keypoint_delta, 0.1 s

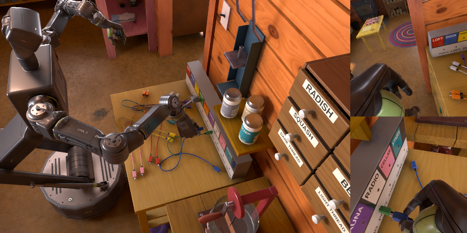R 114 1030 744, 45 77 45, 27 37 -89, 2, tips 15 34 124, 16 57 125, 7 45 62, -10 43 56, -22 42 51. L -273 879 1167, 18 93 -32, -87 0 -50, 12, tips 15 -27 125, 15 -65 125, 6 -44 74, -10 -40 66, -21 -39 59. Base. Camera 1125, 1 78 62, 100 -1 0

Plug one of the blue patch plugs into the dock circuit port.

R490507537498495506495494515t504528488i506473486m500500500r500500500l501499499 L500500500496499498504500503t500500500i500499500m500500500l500500500
